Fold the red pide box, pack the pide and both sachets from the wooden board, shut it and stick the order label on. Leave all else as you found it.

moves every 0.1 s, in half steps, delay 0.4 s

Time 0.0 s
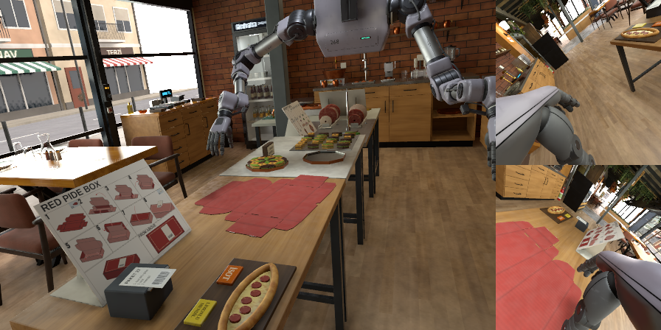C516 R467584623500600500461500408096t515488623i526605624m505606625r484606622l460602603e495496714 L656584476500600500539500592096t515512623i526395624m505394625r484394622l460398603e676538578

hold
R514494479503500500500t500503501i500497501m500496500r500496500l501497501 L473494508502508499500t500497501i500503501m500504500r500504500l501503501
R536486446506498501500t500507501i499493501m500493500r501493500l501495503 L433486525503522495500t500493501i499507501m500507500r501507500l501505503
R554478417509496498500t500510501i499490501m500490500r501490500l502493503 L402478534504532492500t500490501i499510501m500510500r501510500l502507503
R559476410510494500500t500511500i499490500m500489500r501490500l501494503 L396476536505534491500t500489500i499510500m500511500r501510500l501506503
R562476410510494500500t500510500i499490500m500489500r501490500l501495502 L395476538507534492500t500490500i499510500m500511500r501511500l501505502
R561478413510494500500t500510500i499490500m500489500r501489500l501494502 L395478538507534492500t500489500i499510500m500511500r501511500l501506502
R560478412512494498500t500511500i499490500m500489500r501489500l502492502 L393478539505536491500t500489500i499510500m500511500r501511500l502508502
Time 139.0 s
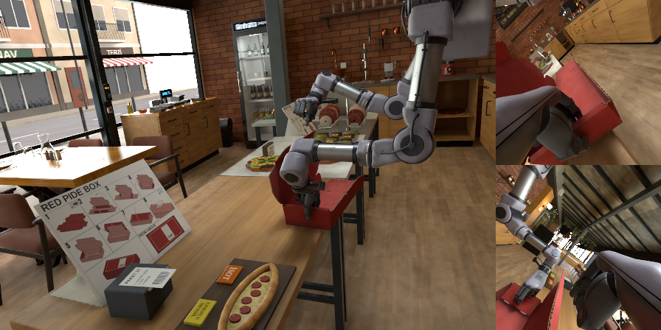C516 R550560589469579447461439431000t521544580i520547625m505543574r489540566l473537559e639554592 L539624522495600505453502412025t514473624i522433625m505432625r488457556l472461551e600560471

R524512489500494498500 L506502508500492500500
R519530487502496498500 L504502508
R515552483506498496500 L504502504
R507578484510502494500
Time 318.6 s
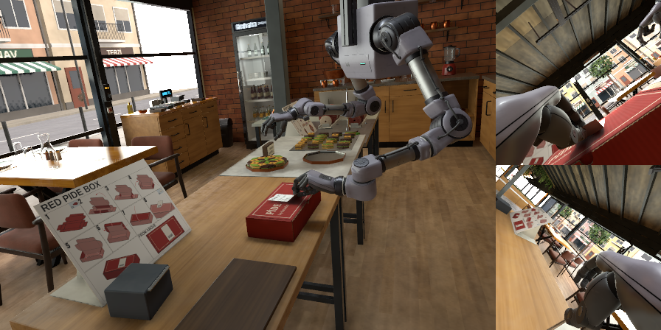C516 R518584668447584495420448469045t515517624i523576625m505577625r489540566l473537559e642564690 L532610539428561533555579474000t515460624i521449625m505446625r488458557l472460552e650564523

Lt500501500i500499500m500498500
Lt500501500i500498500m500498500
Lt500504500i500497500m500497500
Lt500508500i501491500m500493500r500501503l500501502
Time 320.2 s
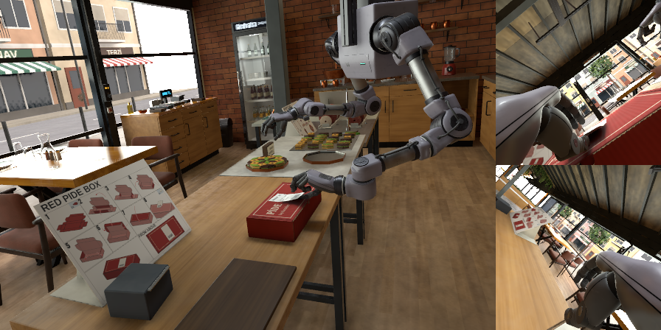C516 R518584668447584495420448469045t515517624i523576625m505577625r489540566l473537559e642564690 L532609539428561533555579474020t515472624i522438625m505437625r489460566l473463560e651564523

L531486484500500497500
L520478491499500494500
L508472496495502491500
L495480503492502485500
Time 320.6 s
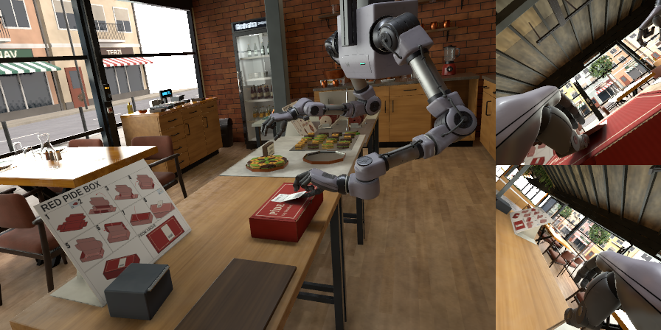C516 R518584668447584495420448469045t515517624i523576625m505577625r489540566l473537559e642564690 L535609537428561533555579474017t515469624i522438625m505437625r489460566l473463560e653562520

L488490508491500480500
L483494512491500480500
L478494511488500477500
L474498510486498473500
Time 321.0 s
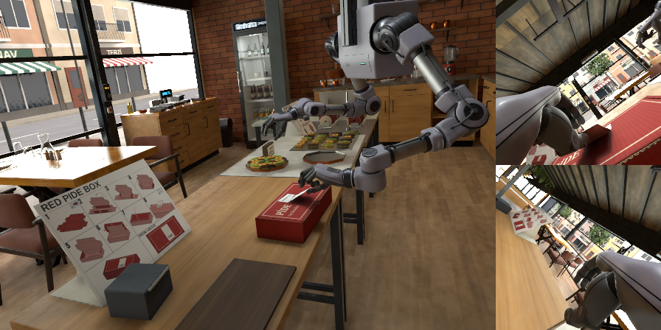C516 R518584668447584495420448469045t515517624i523576625m505577625r489540566l473537559e642563691 L539604536432566532559575471016t515469625i522438625m505437625r489460566l473463560e657556515

L470500511485498472500
L469502513484498469500
L467504512483498468500
L470504511483498468500
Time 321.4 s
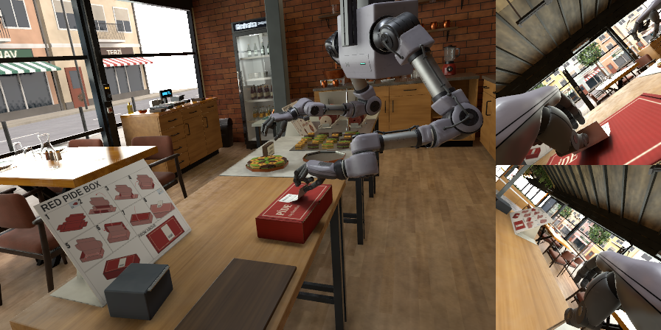C516 R518584668447584495420448469045t515517624i523576625m505577625r489540566l473537559e642564690 L536604538444578528570562466016t515469625i522438625m505437625r489460566l473463560e657560521

L470502511481498466500
L469502513483500465500
L466504513483500465500
L469506513483500468500
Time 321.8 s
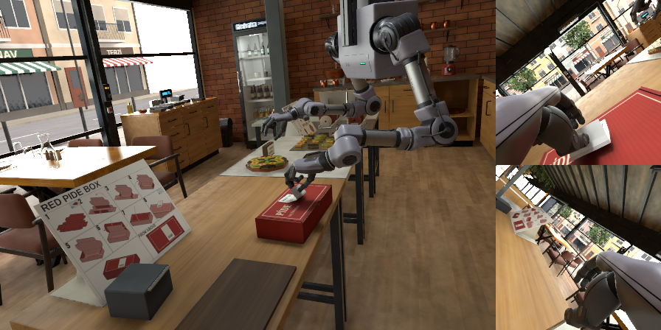C516 R518584668447584495420448469045t515517624i523576625m505577625r489540566l473537559e642564690 L530605540462591518582542461016t516469625i522438625m505437625r489460566l473463560e648570536

L475512511486500473500
L484520510490500481500
L491530505493500489500
L496536502
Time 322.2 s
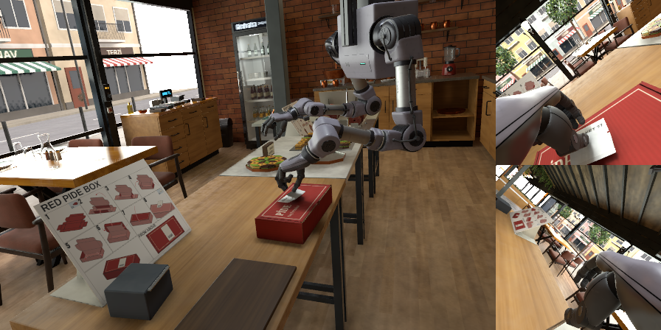C516 R518584668447584495420448469045t515517624i523576625m505577625r489540566l473537559e642564690 L524606542486599507590516458016t515469625i522438625m505437625r489460566l473463560e630575551

L500530500
hold
hold
hold
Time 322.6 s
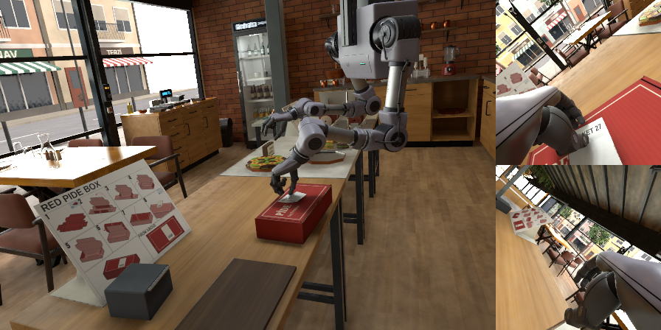C516 R518584668447584495420448469045t515517624i523576625m505577625r489540566l473537559e642564690 L522611544498600501591503458016t515469625i522438625m505437625r489460566l473463560e618575559

hold
L507494498
L514488493502502501500
L520490488502504501500
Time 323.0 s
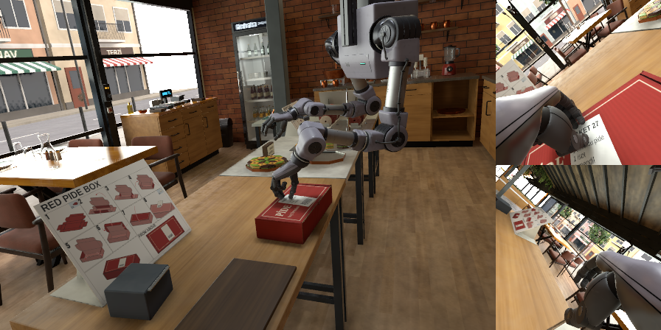C516 R518584668447584495420448469045t515517624i523576625m505577625r489540566l473537559e642563690 L522613544498600501591502458016t515468624i522438625m505437625r489460566l473463560e618575559

L527496483500504500500
L530498483500504500500
L530500483500504500500
L521508487
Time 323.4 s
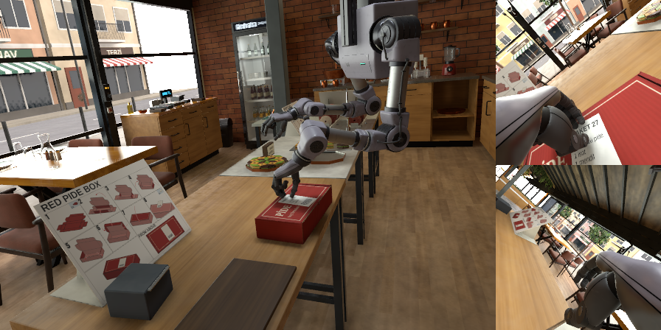C516 R518584668447584495420448469045t515517624i523576625m505577625r489540566l473537559e642564690 L524612543497600501590503457016t515468624i522438625m505437625r489460566l473463560e619575558

L512514492
L504512498
hold
hold
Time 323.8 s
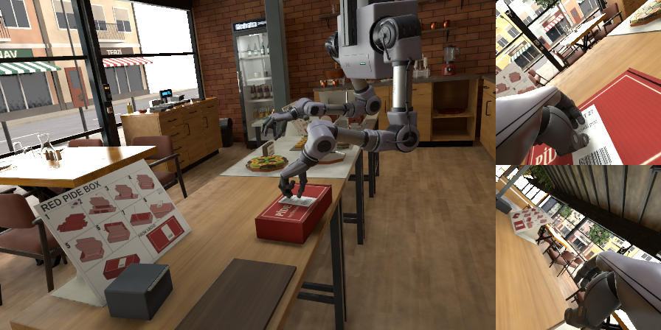C516 R518584668447585495420448469045t515517624i523576625m505577625r489540566l473537559e642563691 L529612539497600501589503455016t515468624i522438625m505437625r489460566l473463560e625575553

Lt500502500i500498500m500499500
L500502500t500506500i500495500m500495500
L500504500t500511500i501492500m500492500
L502506501t500515499i501490500m500490500
Lt500519499i501489500m500489500
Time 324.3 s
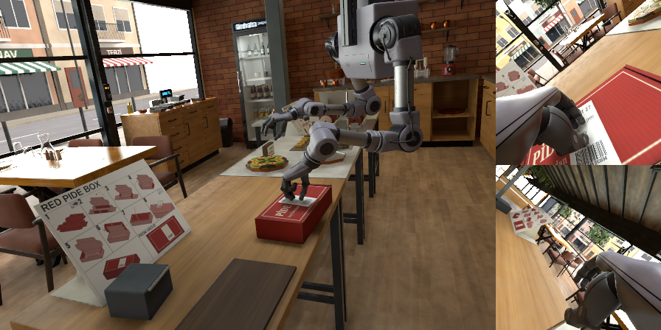C516 R518584668447584495420448469045t515517624i523576625m505577625r489540566l473537559e642563690 L530613539497600501589503455016t515469625i522438625m505437625r489460566l473463560e627575551

L503506500t500520499i501486500m500489500
Lt500515500i502481500m500488501
Lt500507500i502478499m500485500
L500506503t500505501i502477498m500482500
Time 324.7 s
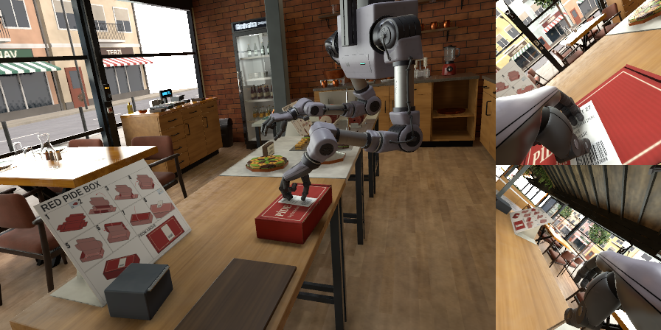C516 R518584668447584495420448469045t515517624i523576625m505577625r489540566l473537559e642563690 L530614539497600501589503455035t515479624i523430625m505428625r489460566l473463560e627575552

Lt500504501i501488499m500481499
Li500500501m500484500
L502508501t500503500i499506501m500491499
Li499506501m500503501
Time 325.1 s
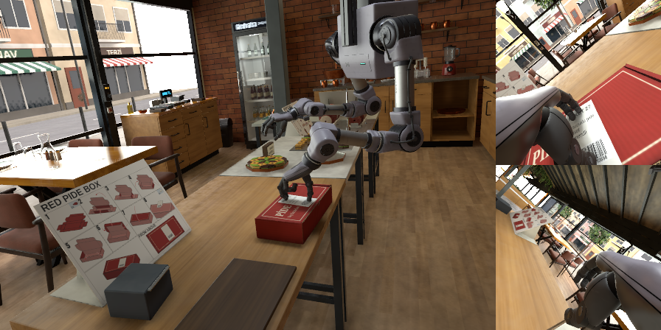C516 R518584668447584495420448469045t515517624i523576625m505577625r489540566l473537559e642563690 L530614539497600501589503455069t515496624i525408625m505415625r489460566l473463560e628575551

Lt500503500m500508501
Lm500508501
L506506499m500508501
Lt500496500i500503500m500503500l500500499
